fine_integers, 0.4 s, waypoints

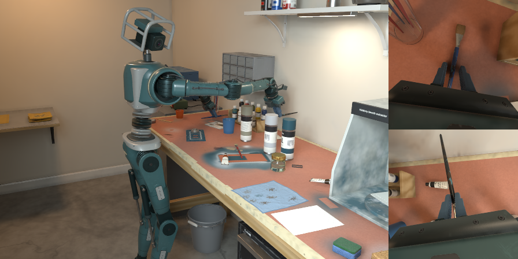R 719 -214 167, 45 8 -89, 17 -99 0, 10. L 668 466 16, 51 2 -86, 4 -100 0, 30. Base. Camera -559 -1859 668, 40 87 -28, 91 -42 -1
71861,-21378,16707,-30074,-2543,-7208,1003,66841,46615,1558,-30198,-566,-8379,2994,0,0,0

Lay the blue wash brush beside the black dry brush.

71888,-21377,16693,-30075,-2543,-7208,739,66840,46614,1549,-30219,-580,-8371,794,4,3,1
